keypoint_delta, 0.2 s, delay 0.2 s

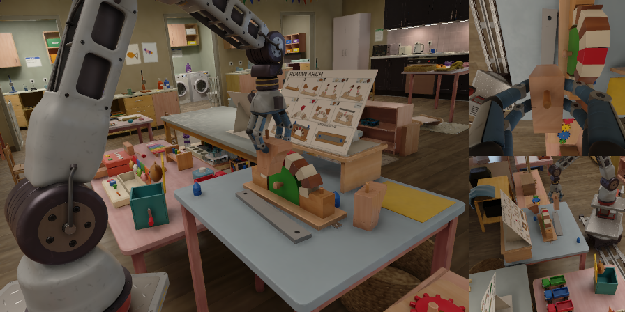R 79 241 808, 0 100 0, 86 0 51, 41, tips 18 -28 146, 18 29 146, -18 29 146, -18 -28 146. Base. Camera 472, -3 31 95, 100 9 0

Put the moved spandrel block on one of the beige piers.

R496458595513500508488500493t500528489i500461482m500460482r500538483 B500500500
